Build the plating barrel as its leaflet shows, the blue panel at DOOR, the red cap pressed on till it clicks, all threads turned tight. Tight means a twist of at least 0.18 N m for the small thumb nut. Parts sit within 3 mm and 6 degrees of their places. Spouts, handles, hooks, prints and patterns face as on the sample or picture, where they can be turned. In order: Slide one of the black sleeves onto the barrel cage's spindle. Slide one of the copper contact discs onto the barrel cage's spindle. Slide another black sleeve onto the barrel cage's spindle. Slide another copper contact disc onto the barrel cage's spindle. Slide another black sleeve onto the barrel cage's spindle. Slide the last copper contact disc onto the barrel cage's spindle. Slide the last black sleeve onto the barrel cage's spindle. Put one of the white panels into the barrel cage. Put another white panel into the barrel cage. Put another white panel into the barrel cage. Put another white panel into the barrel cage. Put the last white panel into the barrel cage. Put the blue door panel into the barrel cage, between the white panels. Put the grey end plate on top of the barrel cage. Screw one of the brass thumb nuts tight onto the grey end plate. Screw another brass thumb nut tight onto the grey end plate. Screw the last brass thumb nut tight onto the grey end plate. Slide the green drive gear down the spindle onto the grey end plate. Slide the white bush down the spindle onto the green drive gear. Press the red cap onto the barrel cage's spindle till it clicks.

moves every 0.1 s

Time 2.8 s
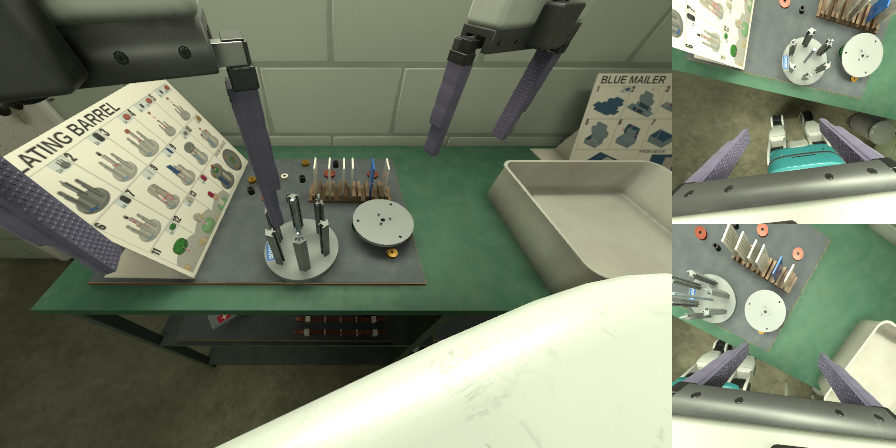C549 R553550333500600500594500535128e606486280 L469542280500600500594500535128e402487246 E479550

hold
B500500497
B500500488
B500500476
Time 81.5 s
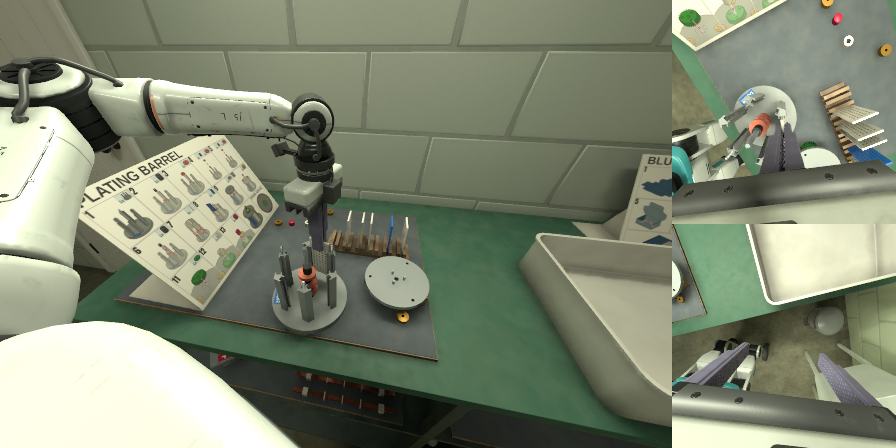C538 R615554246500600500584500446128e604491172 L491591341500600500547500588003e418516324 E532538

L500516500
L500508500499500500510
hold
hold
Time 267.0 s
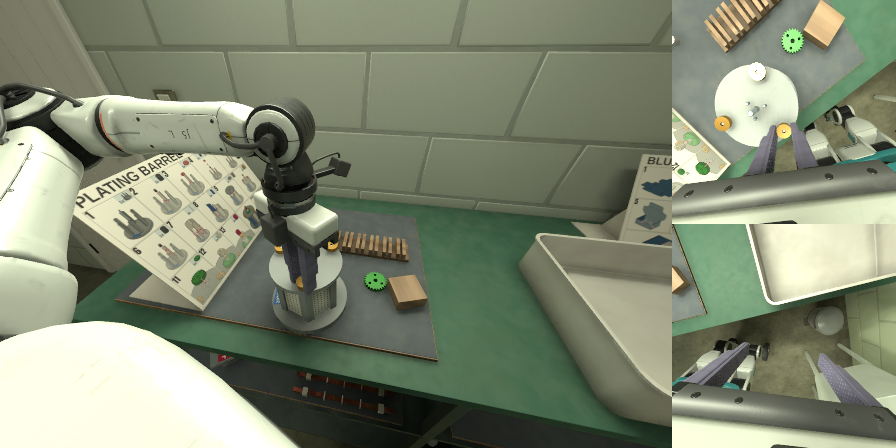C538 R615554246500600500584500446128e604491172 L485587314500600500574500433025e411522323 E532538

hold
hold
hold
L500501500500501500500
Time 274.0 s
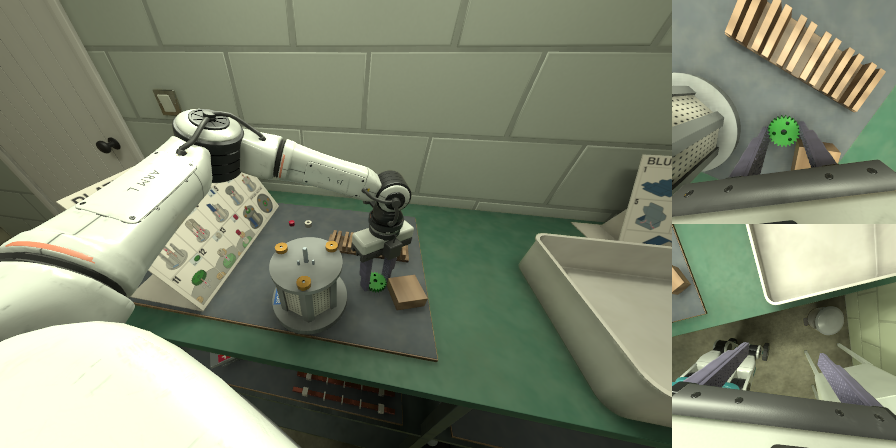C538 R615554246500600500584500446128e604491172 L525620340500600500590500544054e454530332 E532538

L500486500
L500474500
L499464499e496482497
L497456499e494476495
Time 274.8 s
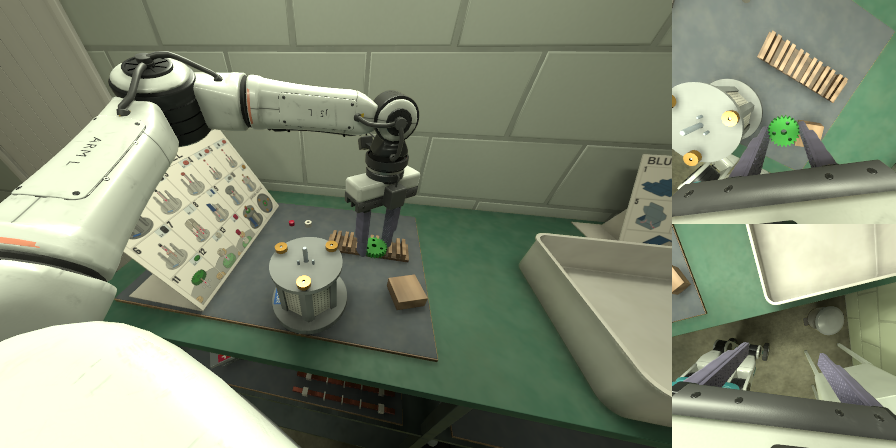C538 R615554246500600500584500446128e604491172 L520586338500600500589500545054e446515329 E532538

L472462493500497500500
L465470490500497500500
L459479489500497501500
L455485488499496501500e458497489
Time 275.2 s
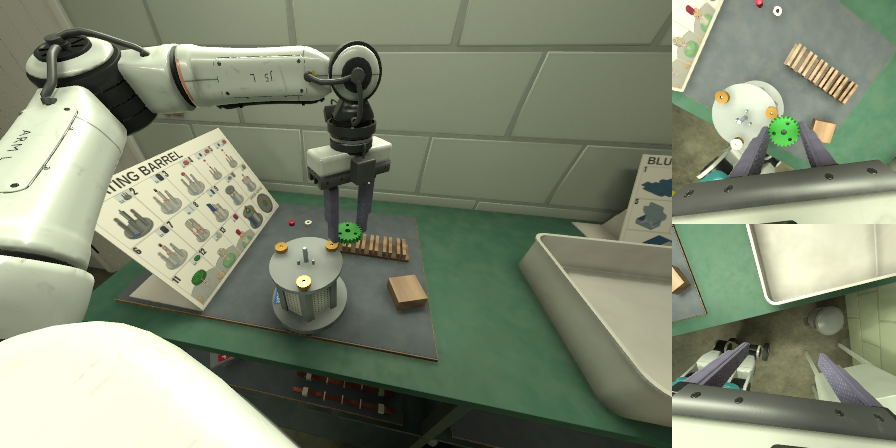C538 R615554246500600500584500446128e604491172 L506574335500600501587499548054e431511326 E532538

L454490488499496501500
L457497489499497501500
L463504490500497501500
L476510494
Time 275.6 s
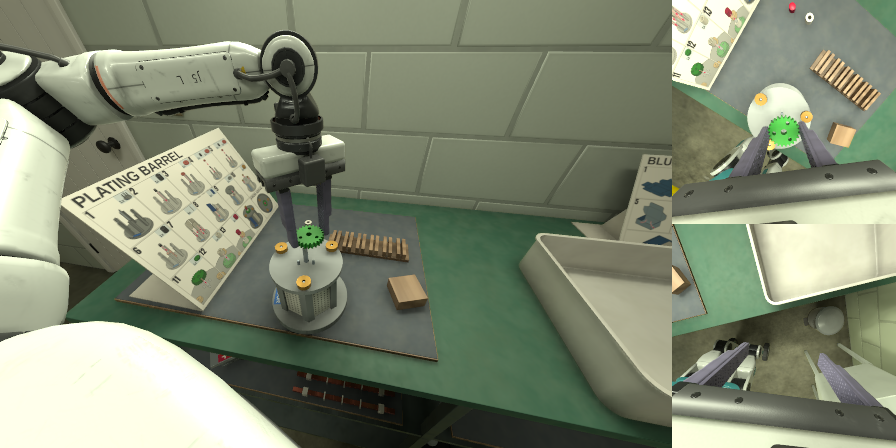C538 R615554246500600500584500446128e604491172 L486573329500600501585499553054e413514321 E532538

L490512498
L498508499
L500502500
hold
L500500500
hold
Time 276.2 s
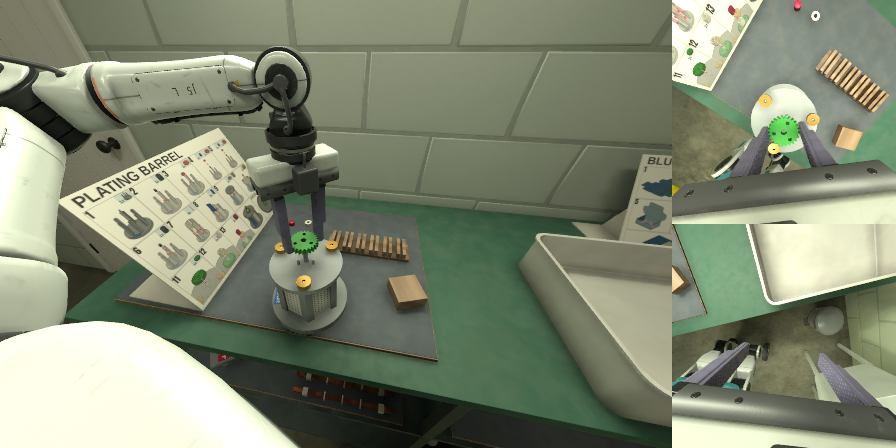C538 R615554246500600500584500446128e604491172 L484576329500600501585500553054e410516321 E532538

L500503500500499500500
L500506500
L500508501
L500508501
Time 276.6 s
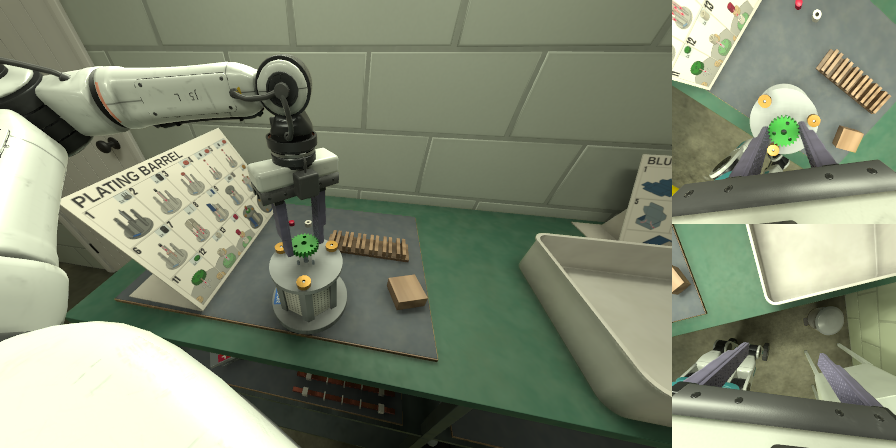C538 R615554246500600500584500446128e604491172 L484578329500600501584500554054e410517321 E532538

L500510500
L500512499
L500513500
L500514501
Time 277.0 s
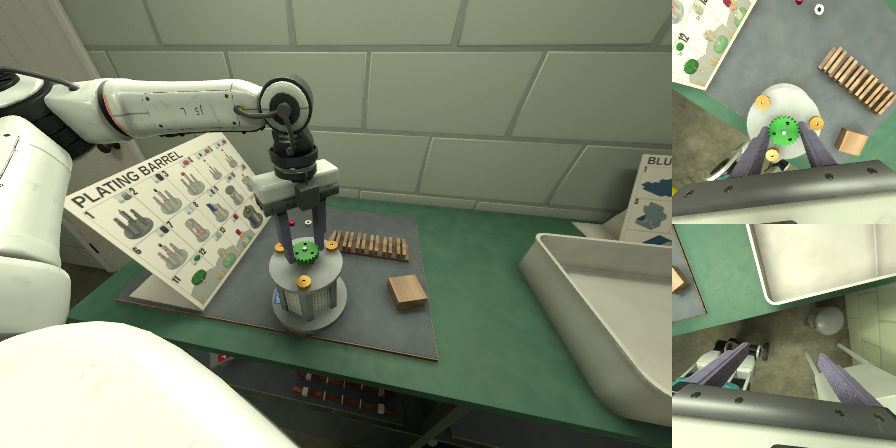C538 R615554246500600500584500446128e604491172 L485582329499600501584500554054e410519321 E532538

L500512500e499501500
L500509500500500499510
L500505500500500500507
hold
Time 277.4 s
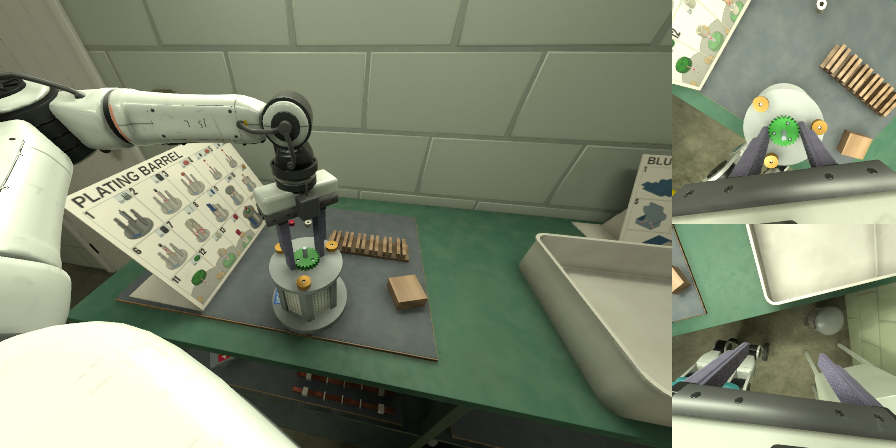C538 R615554246500600500584500446128e604491172 L484587329500600501584500554054e410520321 E532538

hold
hold
hold
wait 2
L500494500
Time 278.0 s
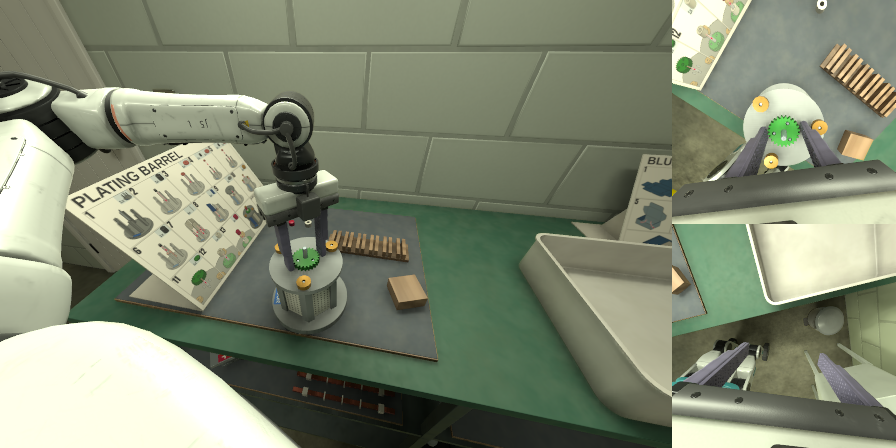C538 R615554246500600500584500446128e604491172 L484587329499600501584500554061e410519322 E532538

L500486501500500500478
L499476506
L498472514
L497485529
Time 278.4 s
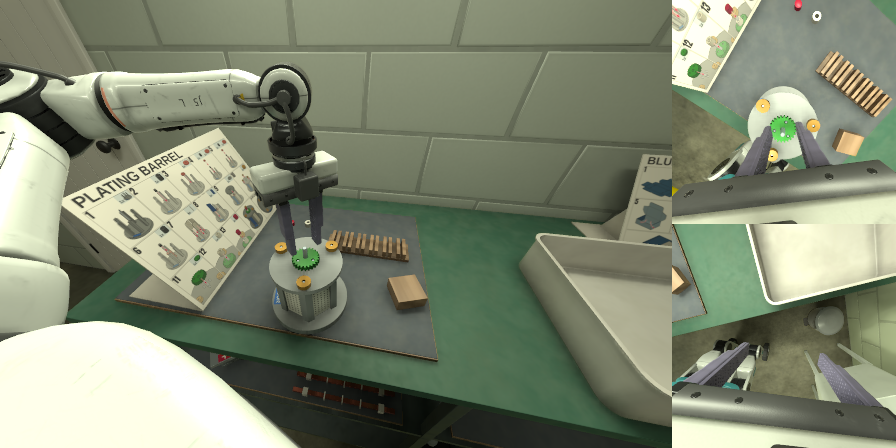C538 R615554246500600500584500446128e604491172 L484580331500600501584500554044e410517321 E532538

L495503542
L494513548e506505505
L494516549e508503505
L495516548
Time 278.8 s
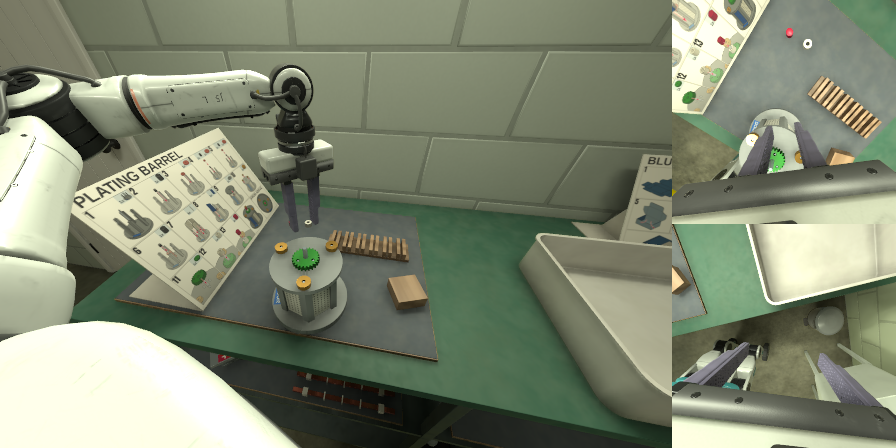C538 R615554246500600500584500446128e604491172 L482581352500600500584501554039e413519323 E532538

L495516549
L495517549501501499500
L494517549
L494518548501500500500
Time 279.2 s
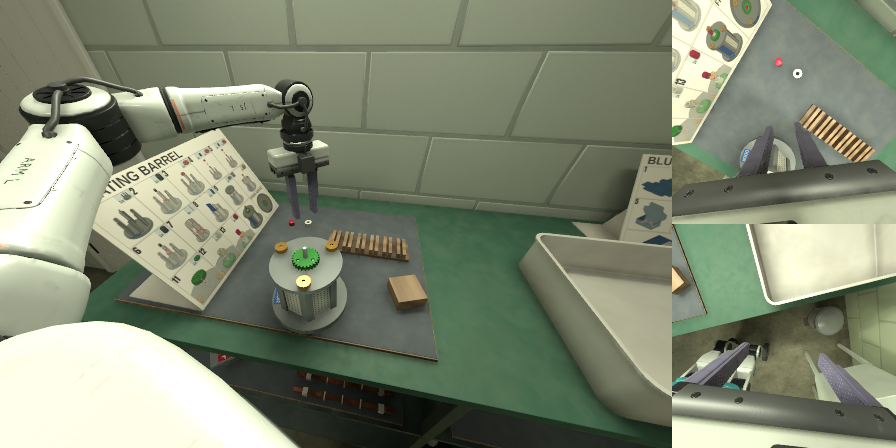C538 R615554246500600500584500446128e604491172 L480588374500600499584500554039e421522327 E532538

L495519547
L496523546
L496528542
L497533533
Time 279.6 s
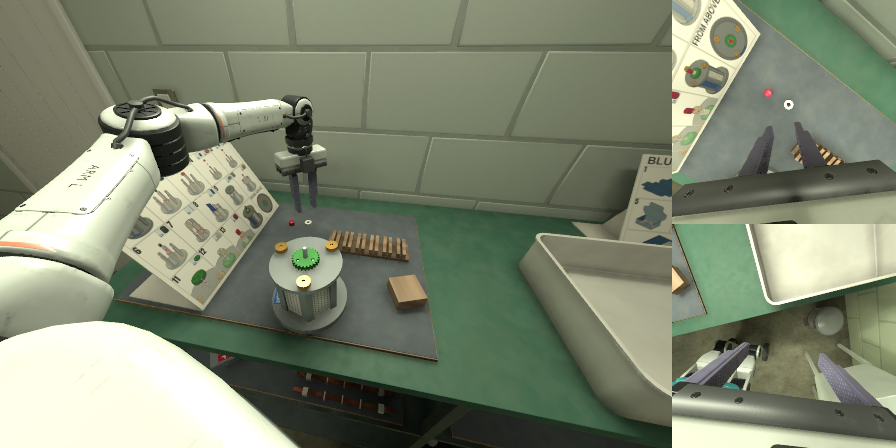C538 R615554246500600500584500446128e604491172 L478599393500600499584500554039e435528332 E532538

L498535524
L499528514
L500518506
L500508502
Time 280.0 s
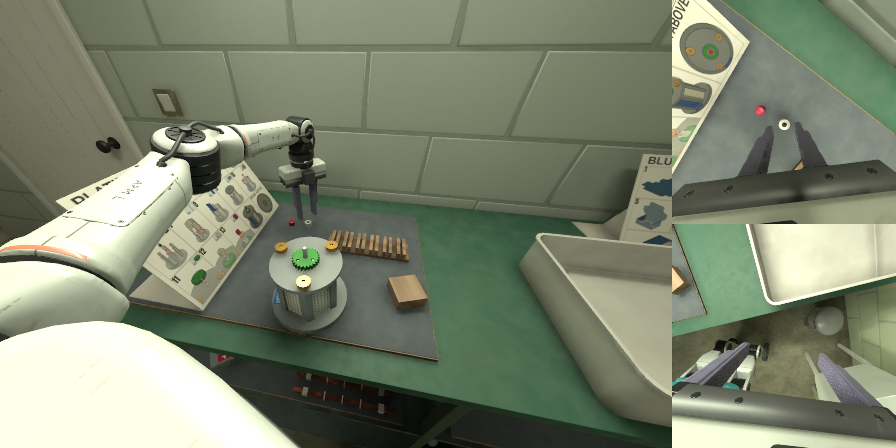C538 R615554246500600500584500446128e604491172 L477610400500600499584500554039e443536333 E532538

hold
hold
hold
L500505499
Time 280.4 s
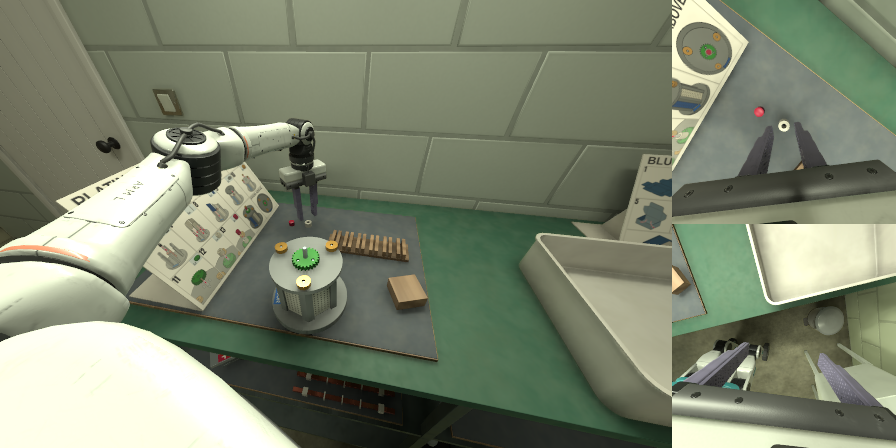C538 R615554246500600500584500446128e604491172 L477611400500600500584500554039e443536333 E532538

L501511499
L500516500
L501517500
L501514500
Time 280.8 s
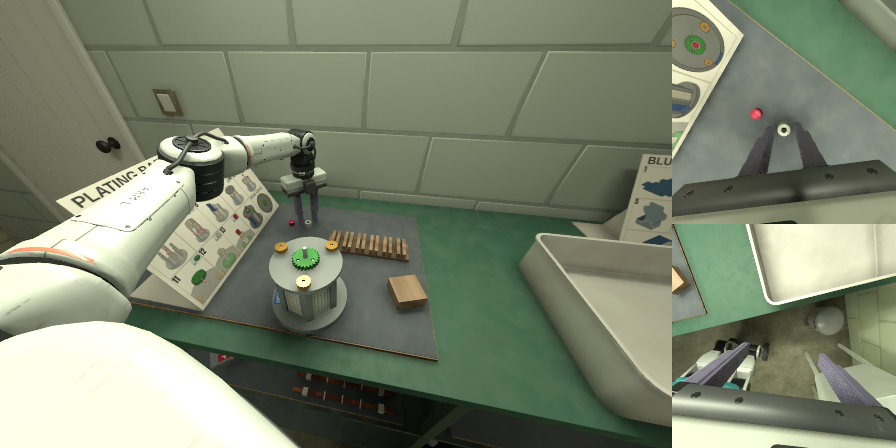C538 R615554246500600500584500446128e604491172 L477617400500600500584500554039e443539333 E532538

L500509500
hold
hold
L500500500
L500500500500500500478
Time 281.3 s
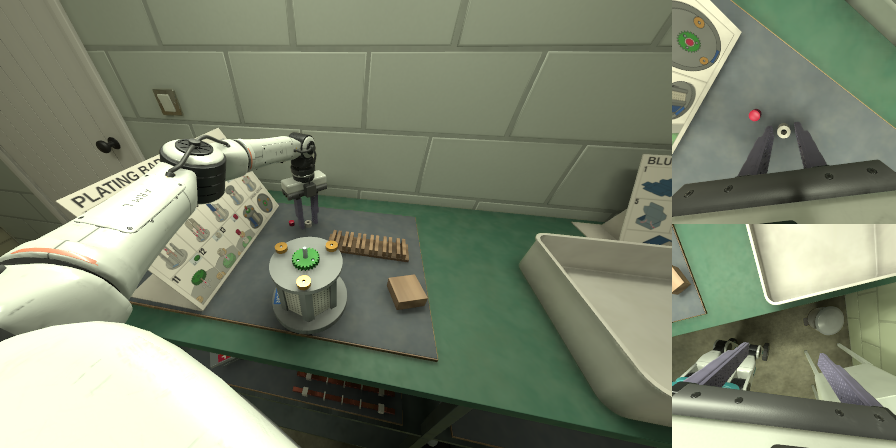C538 R615554246500600500584500446128e604491172 L477620400500600500584500554039e444540334 E532538

hold
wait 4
L500500500500500500494
hold
hold
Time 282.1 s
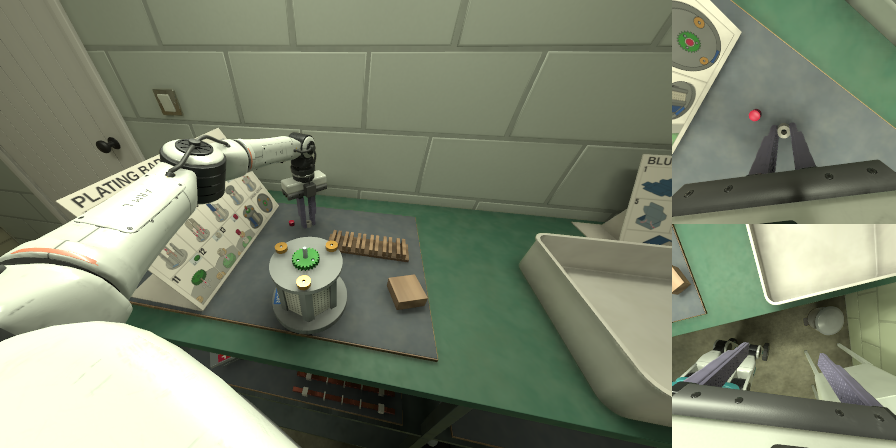C538 R615554246500600500584500446128e604491172 L477620400500600500584500554021e444540334 E532538

L500494500
L500487499
L501477491e488482500
L502470481
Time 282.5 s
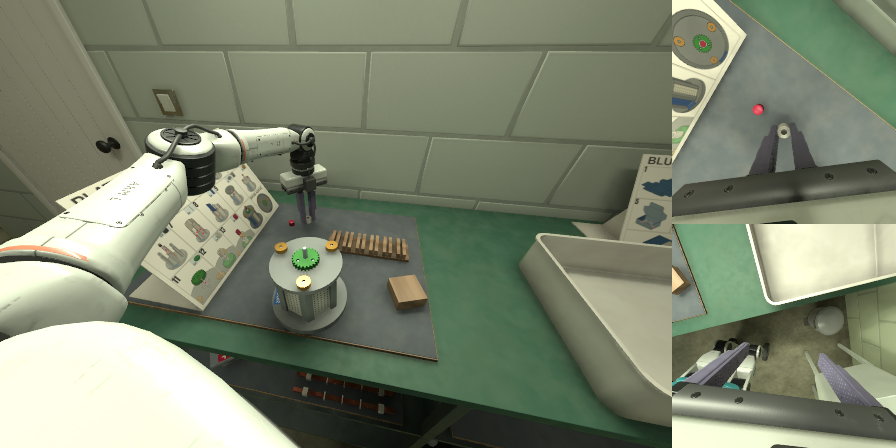C538 R615554246500600500584500446128e604491172 L477614398500600500584500554021e441536333 E532538

L502468470
L503471462
L505474459
L505475457
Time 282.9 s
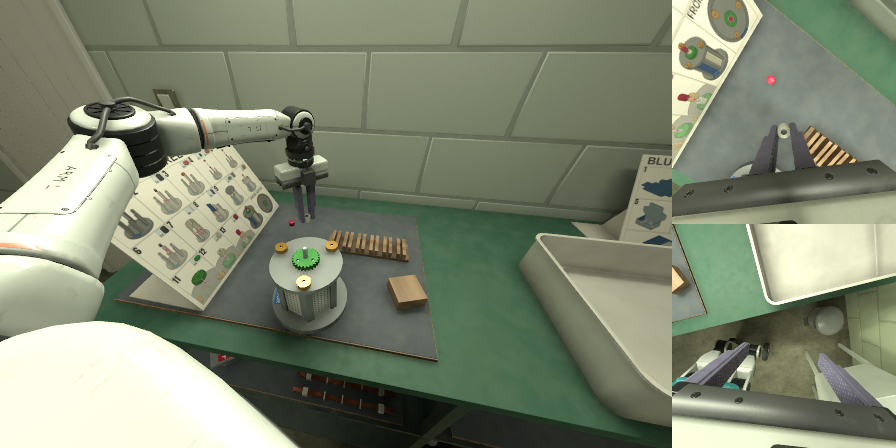C538 R615554246500600500584500446128e604491172 L479600381500600501584499554021e426527330 E532538

L505475457
L505475457
L505475457
L505475457e487488491
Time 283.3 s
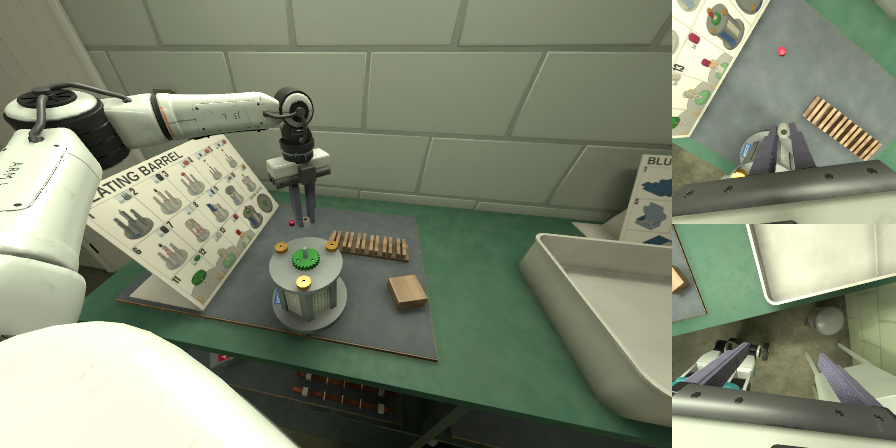C538 R615554246500600500584500446128e604491172 L481589362500600501584499554021e416523325 E532538

L505474457
L505474457
L505475457
L505476458
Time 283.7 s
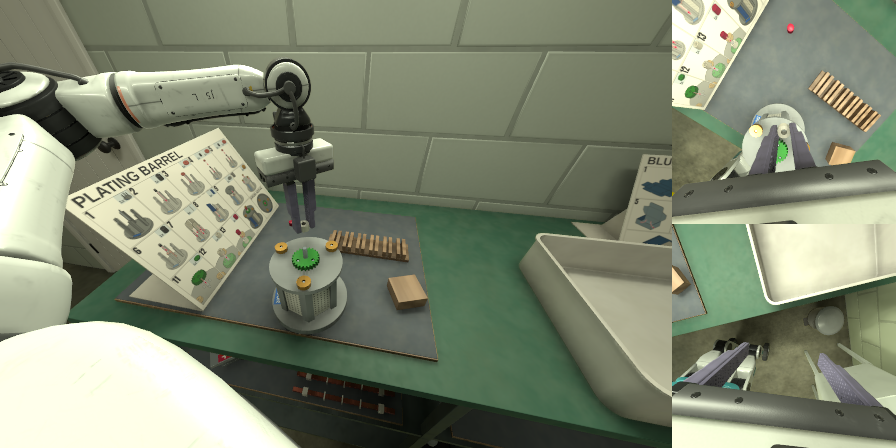C538 R615554246500600500584500446128e604491172 L483577343500600501584499554021e411518322 E532538

L505481459
L505489463
L503500476
L502507489
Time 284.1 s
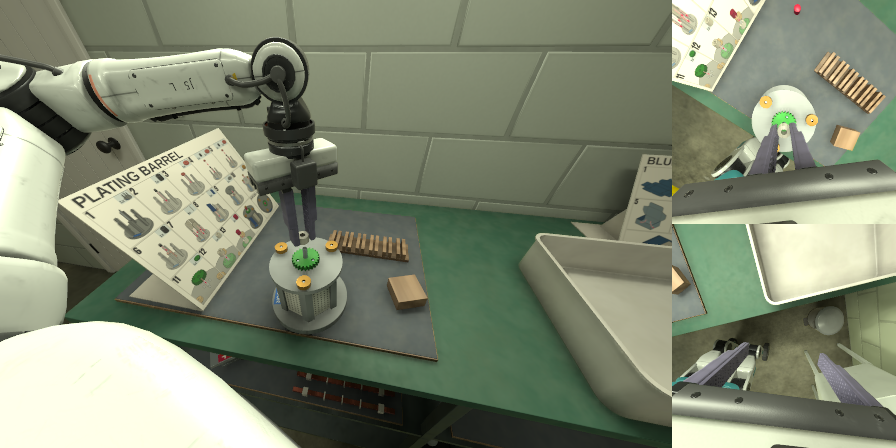C538 R615554246500600500584500446128e604491172 L484574330500600501584500554021e410516320 E532538

L501507497
L500503499499501500500e499498499
hold
hold
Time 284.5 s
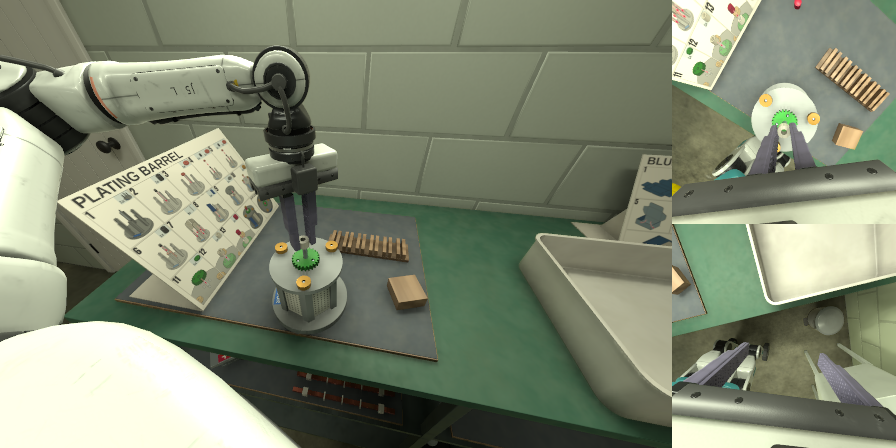C538 R615554246500600500584500446128e604491172 L484576329500600500585500553021e410516320 E532538

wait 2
L501503501
L501506501
L500507500
L500508500
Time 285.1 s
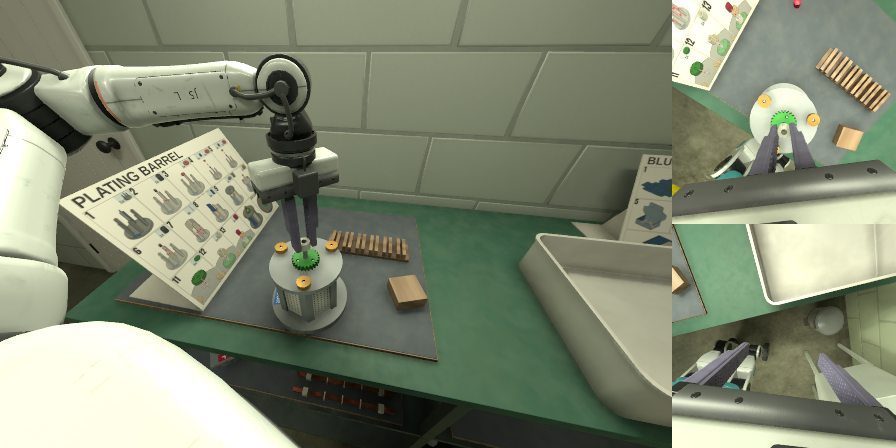C538 R615554246500600500584500446128e604491172 L485578329500600500585500553021e410517321 E532538

L500511500
L500513500
L500512500
L500509500500500500510
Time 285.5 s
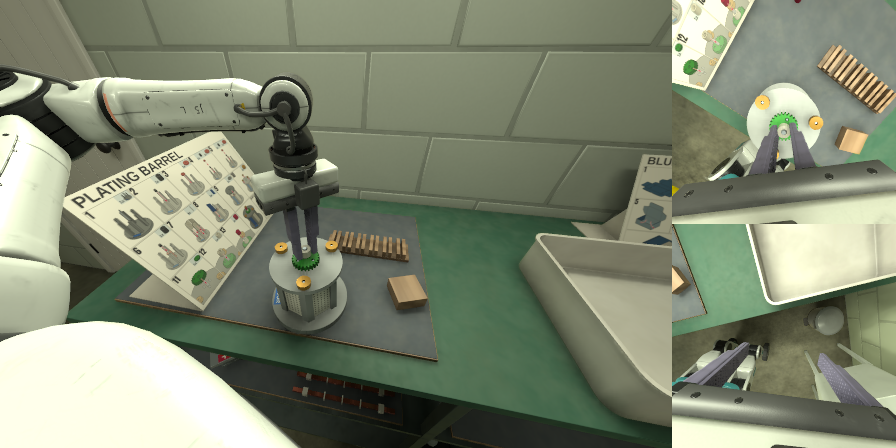C538 R615554246500600500584500446128e604491172 L485582329500600500585500553021e410518321 E532538

L500505500500500500507
hold
hold
hold
hold
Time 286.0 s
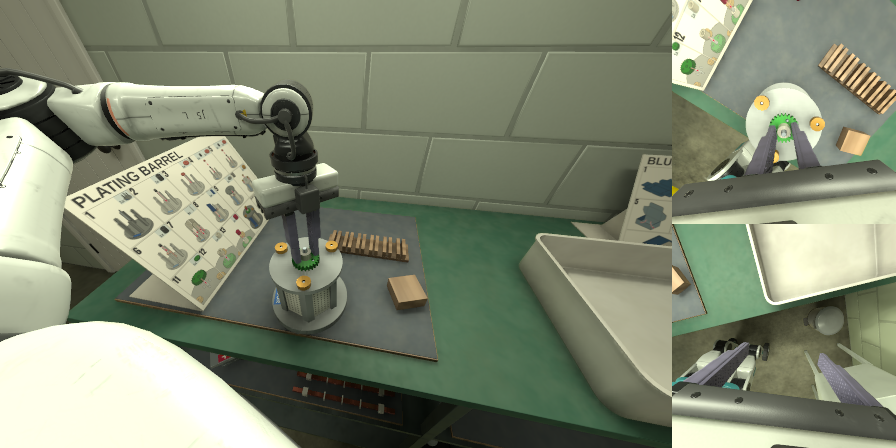C538 R615554246500600500584500446128e604491172 L485584329500600500585500553028e410519321 E532538

L500493500
L499486502500500500507
L497478510
L494476519
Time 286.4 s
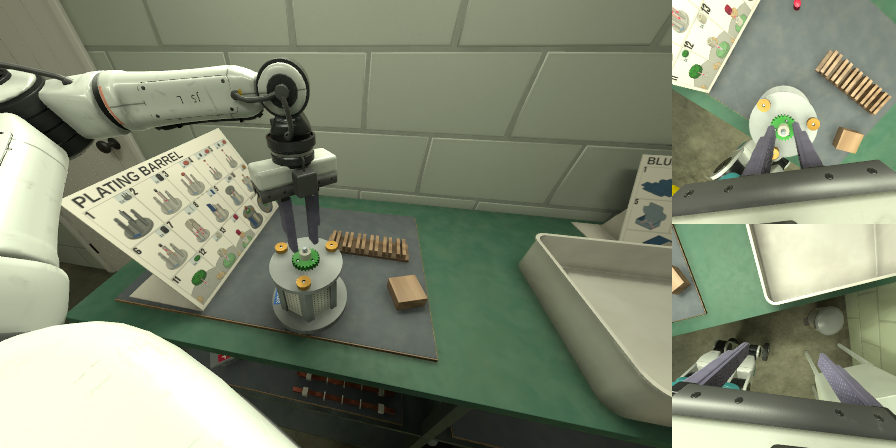C538 R615554246500600500584500446128e604491172 L484577332500600500585500553035e410518321 E532538

L490490532e497499498
L487507542e497504500
L486517546
L486521545501500500500
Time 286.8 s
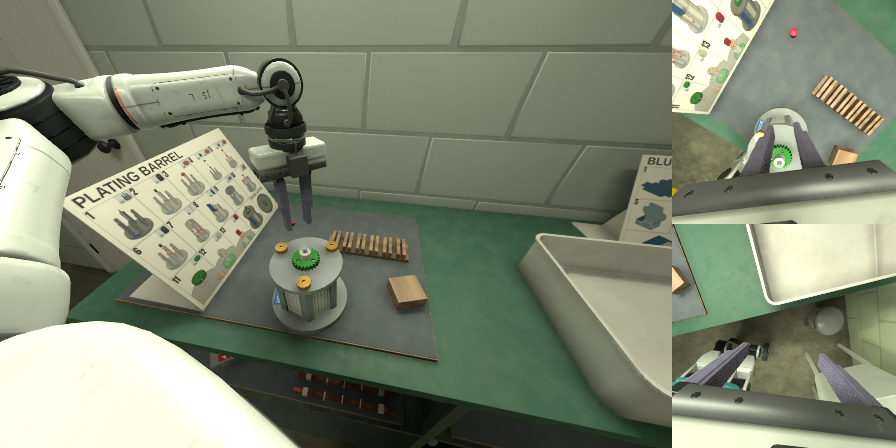C538 R615554246500600500584500446128e604491172 L478580350500600499585500553035e409519321 E532538

L486523544
L486523544
L486522545
L487522545
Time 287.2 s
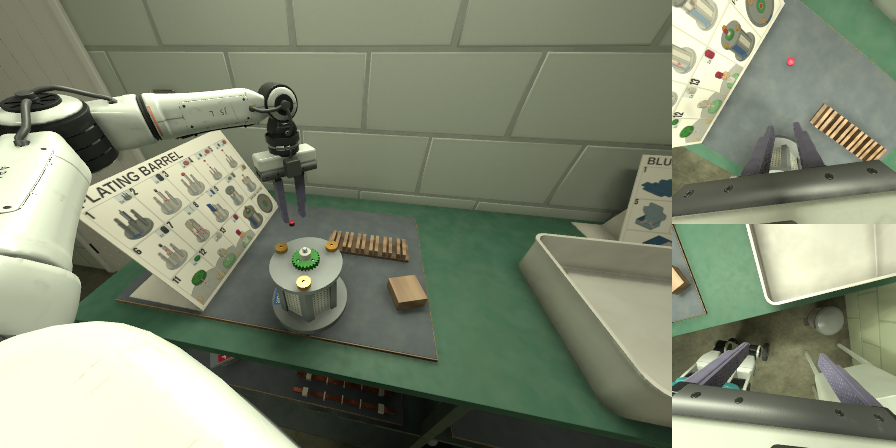C538 R615554246500600500584500446128e604491172 L472590370500600499585500553035e412523324 E532538

L486522545
L487522545e521504510
L487523545e525506511
L487523544
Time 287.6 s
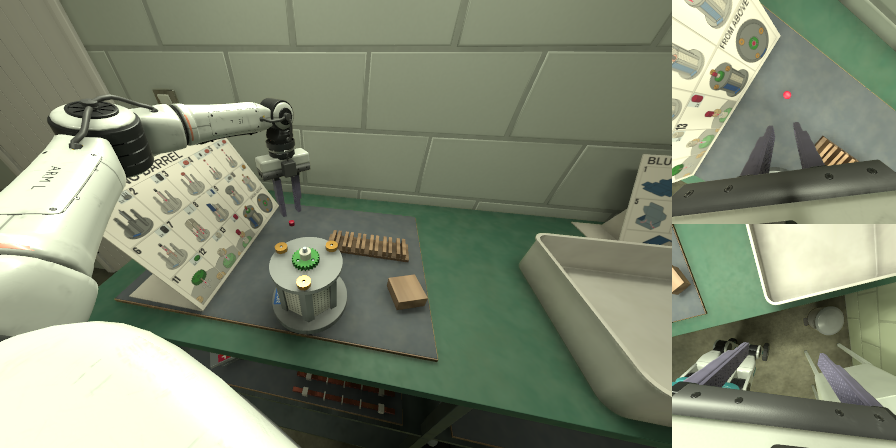C538 R615554246500600500584500446128e604491172 L467598387500600499585500553035e421526328 E532538

L489526539
L492527532
L495523519
L498517508
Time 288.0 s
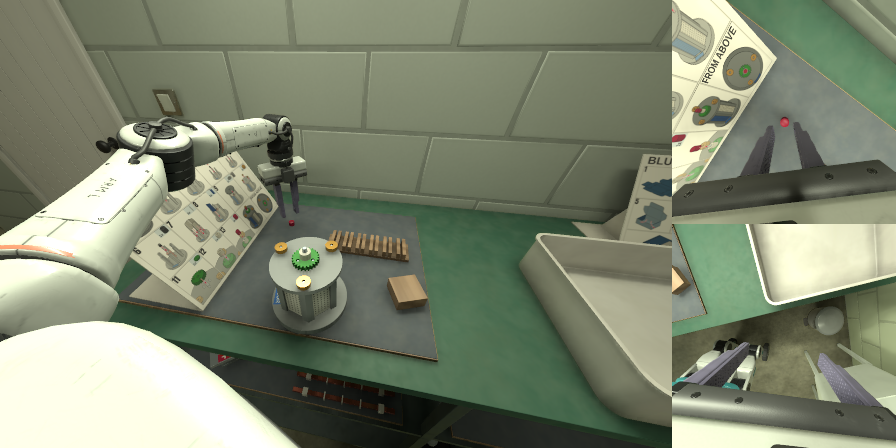C538 R615554246500600500584500446128e603491172 L462610401500600499585500553035e433534332 E532538

L500509503
hold
hold
hold
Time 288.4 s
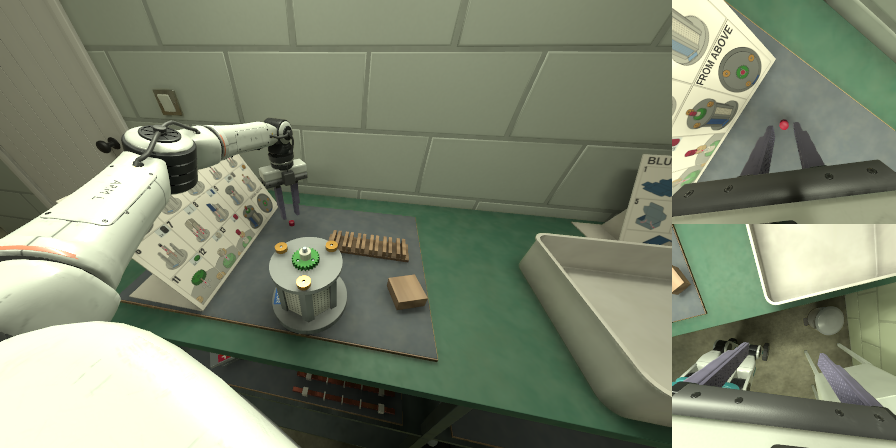C538 R615554246500600500584500446128e604491172 L463611401500600500585500553035e434535332 E532538

L501505500500499500500
L501511500
L501516500
L500517500
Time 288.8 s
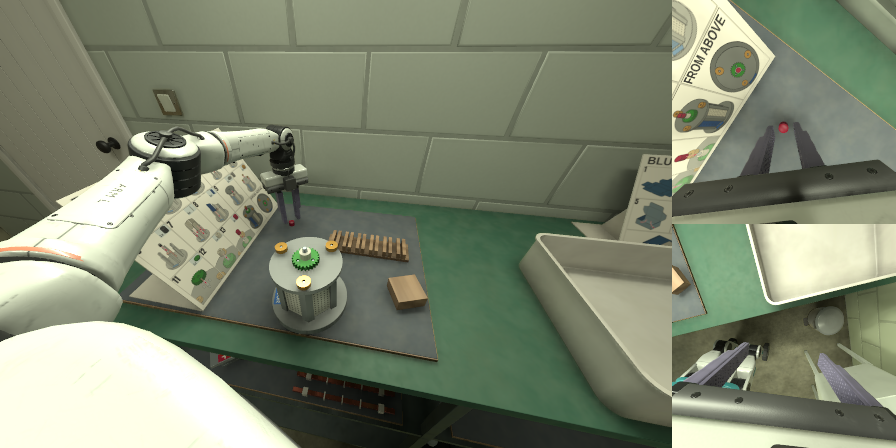C538 R615554246500600500584500446128e604491172 L463616401500600500584500554035e435537333 E532538

L500514500
L500509501
hold
L500501500
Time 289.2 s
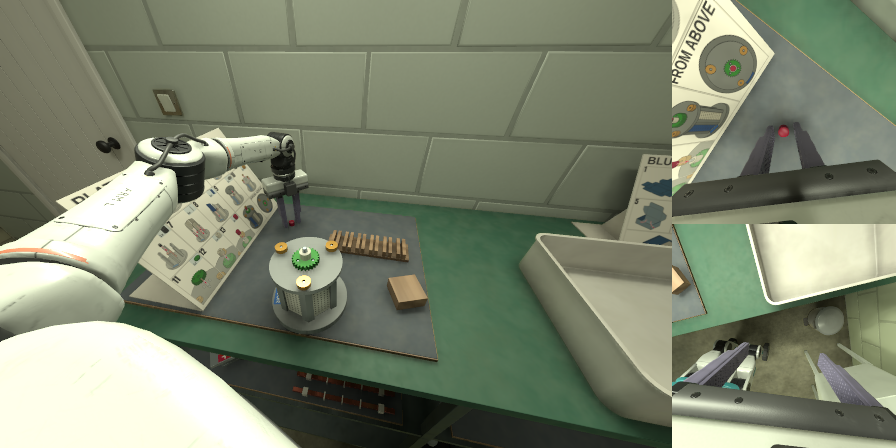C538 R615554246500600500584500446128e604491172 L463620402500600500584500554035e435539333 E532538

L500500500500500500465
hold
hold
hold
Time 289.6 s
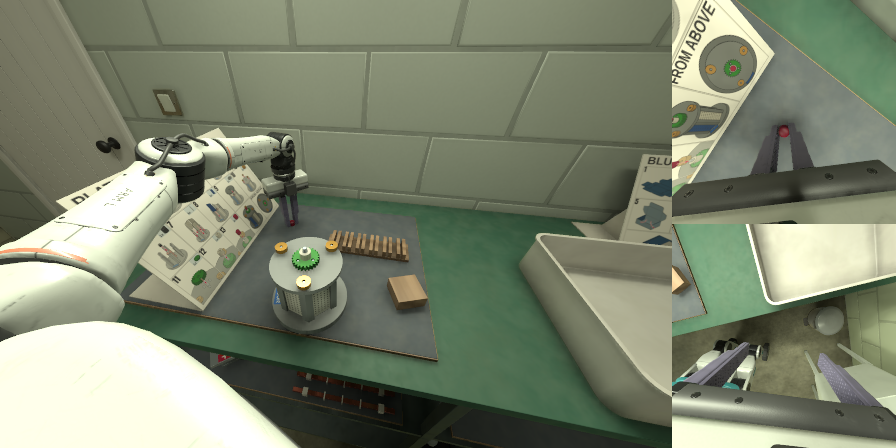C538 R615554246500600500584500446128e604491172 L463620402500600500584500554018e435539333 E532538

hold
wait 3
L500493499
L501485498
L503476490
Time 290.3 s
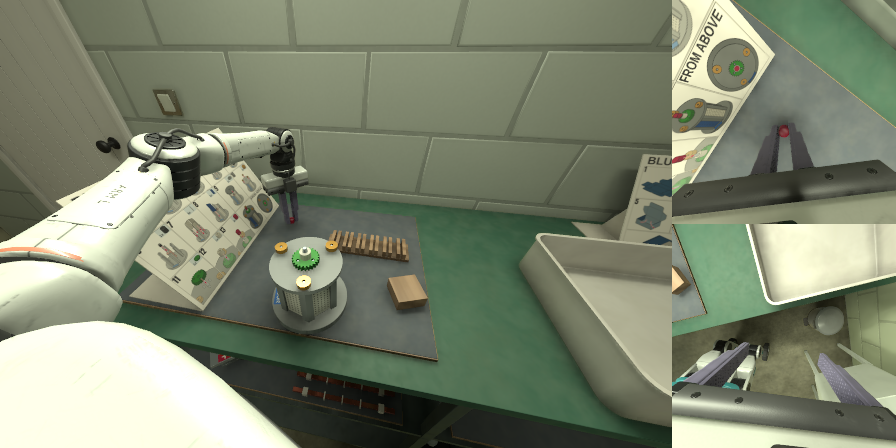C538 R615554246500600500584500446128e604491172 L463615401500600500584500554018e434537333 E532538

L506470480
L509469469
L511472461
L513474457
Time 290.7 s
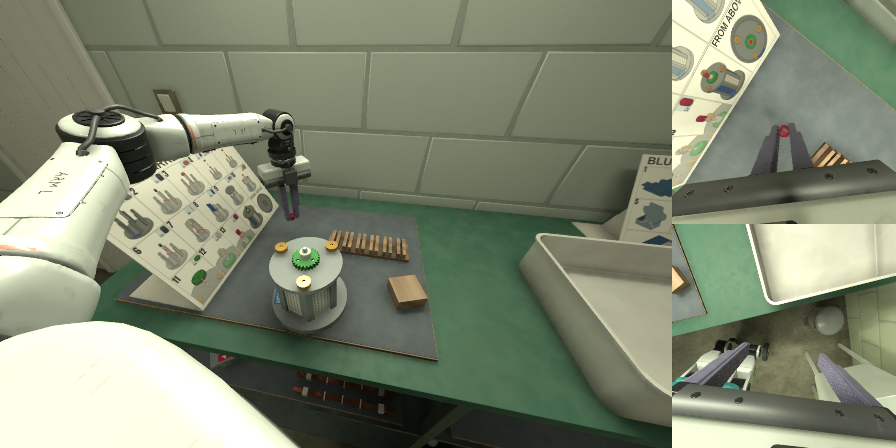C538 R615554246500600500584500446128e604491172 L467602386500600501584499554018e421529329 E532538

L514475456
L514475457e483487490
L513476457
L513476456
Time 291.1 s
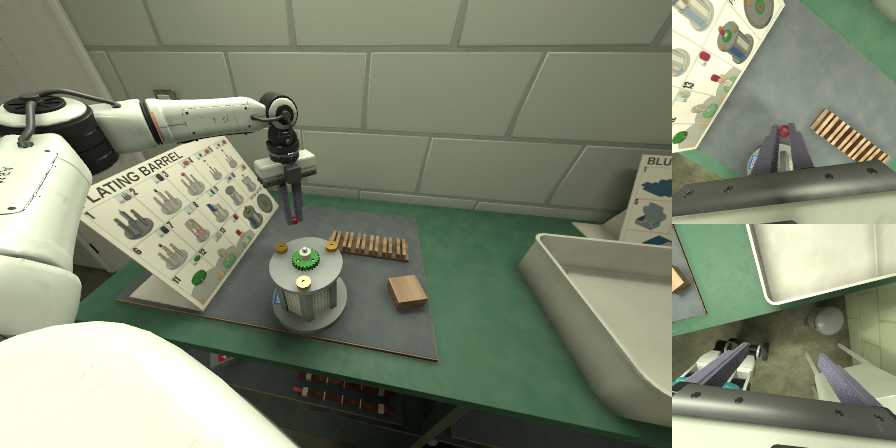C538 R615554246500600500584500446128e604491172 L473591367500600501584499554018e412524324 E532538

L514476456
L514475457
L514475457
L514475456
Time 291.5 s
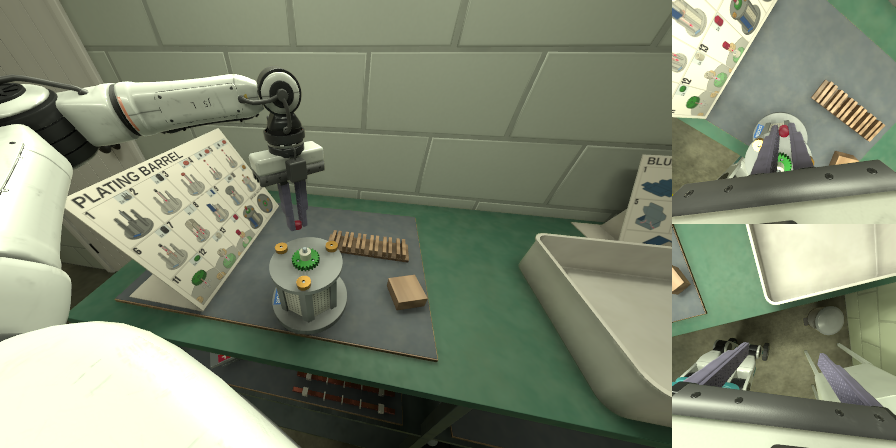C538 R615554246500600500584500446128e604491172 L479580348500600501584499554018e409521321 E532538

L514476456e502485496
L514481458
L512489462
L508500475
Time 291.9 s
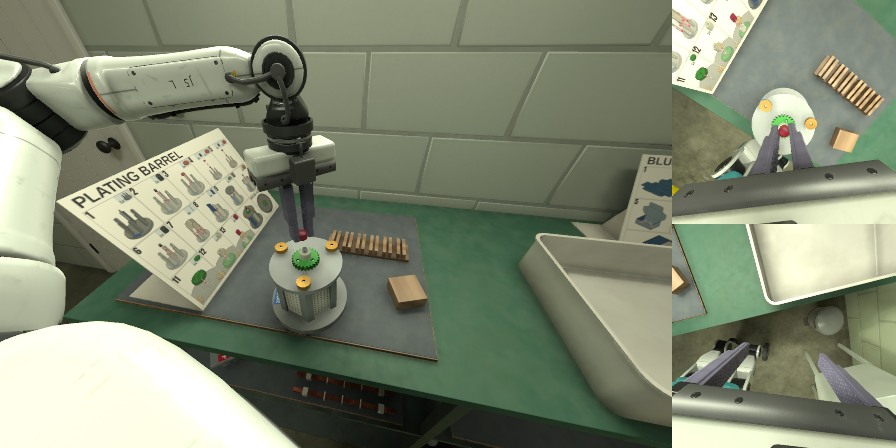C538 R615554246500600500584500446128e604491172 L484573331500600501584500554018e410515320 E532538

L504508489
L502507497
hold
hold
L500500500
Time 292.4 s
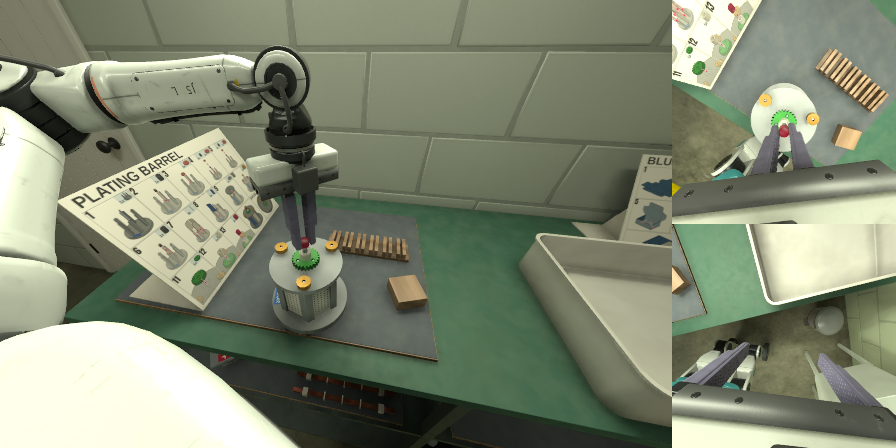C538 R615554246500600500584500446128e604491172 L485576329500600500584500554018e410516320 E532538

L500501500
L500503501
L500505501
L500505500
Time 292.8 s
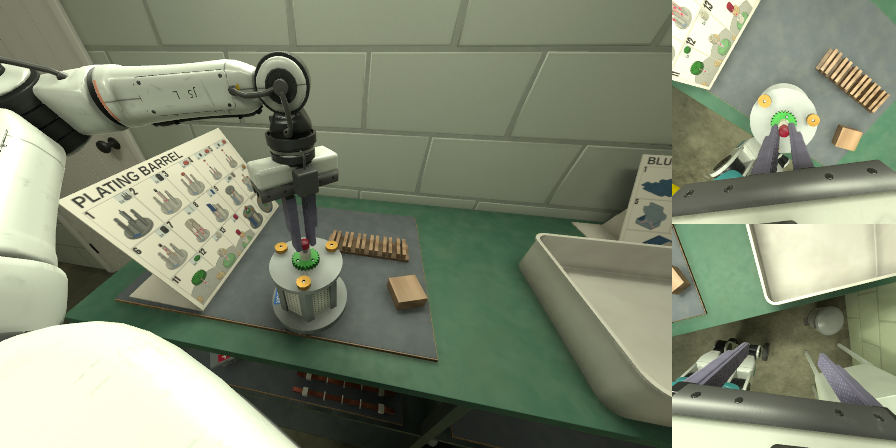C538 R615554246500600500584500446128e604491172 L485577329500600500584500554018e410516320 E532538

L500505500
L500506500
L500506500
L500506500
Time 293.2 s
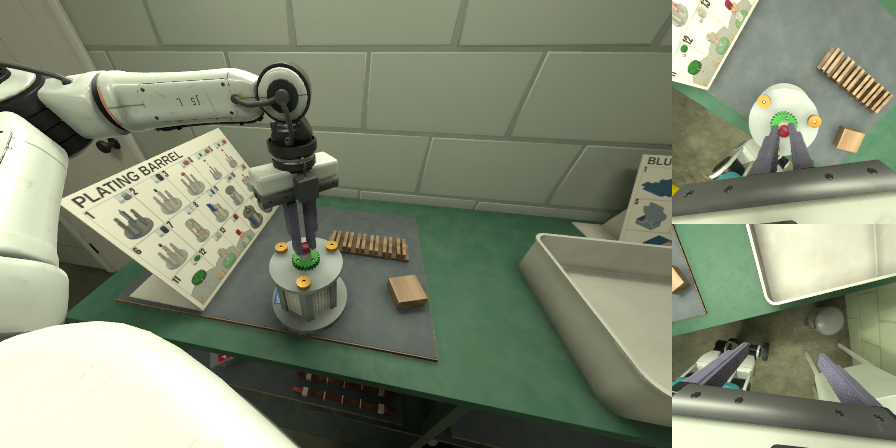C538 R615554246500600500584500446128e604491172 L485580329500600500584500554018e410517321 E532538

L500506500
L500506500
L500508500
L500511500
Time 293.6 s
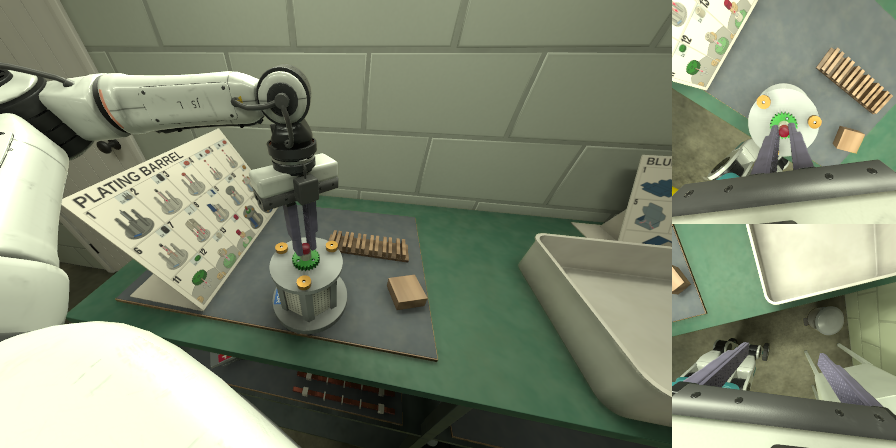C538 R615554247500600500584500446128e604491173 L485580330500600500584499554018e410518321 E532538

L500513500
L500515500
L500517500
L500520500
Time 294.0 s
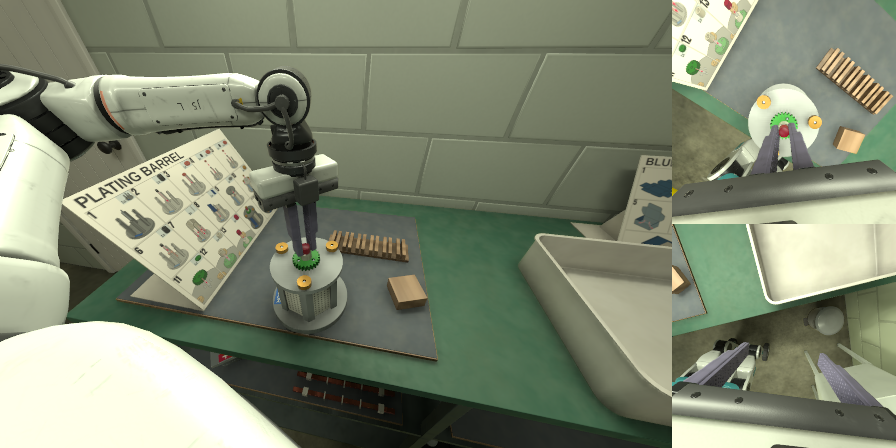C538 R615554247500600500584500446128e604491173 L485580330500600501584499554018e410518322 E532538

L500501502500500500500
L500501501
L501501501500500500500
hold
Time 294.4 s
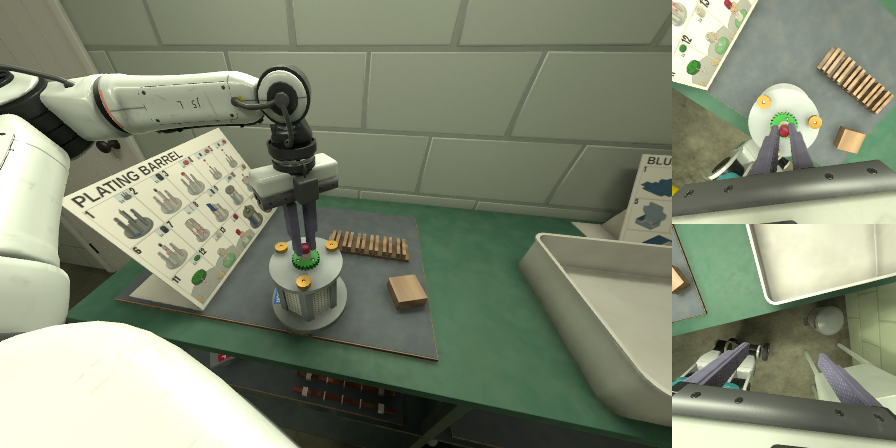C538 R615554246500600500584500446128e604491172 L484580330500600500584500554018e410518321 E532538

hold
hold
L501500500
L501499500
hold
hold
L501499500500500500510
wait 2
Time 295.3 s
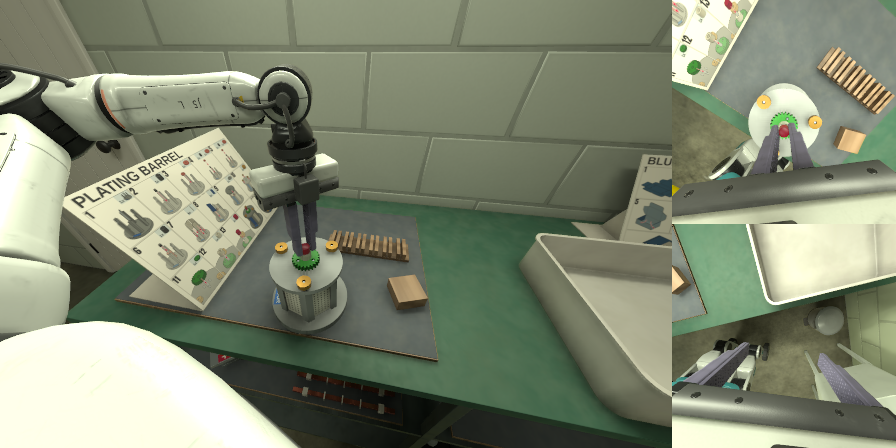C538 R615554246500600500584500446128e604491172 L485580329500600500584500554018e410518321 E532538

hold
hold
hold
L499499500
